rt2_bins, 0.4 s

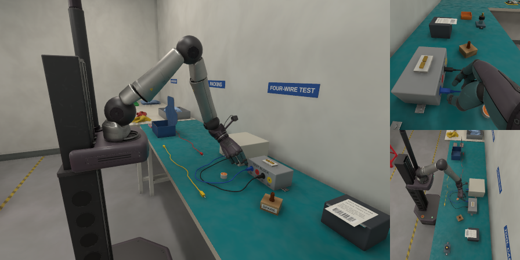R 564 -135 71, 55 -13 -82, -22 -97 0, 9, tips 15 30 124, 16 65 124, 7 44 70, -10 40 62, -22 40 56. Base. Camera 46 -779 444, 38 89 -27, 92 -39 1

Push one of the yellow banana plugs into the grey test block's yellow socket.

0 68 123 142 128 129 48 230 128 128 128 127 127 129 127 128 130 128 128 130 128 128 130 128 128 128
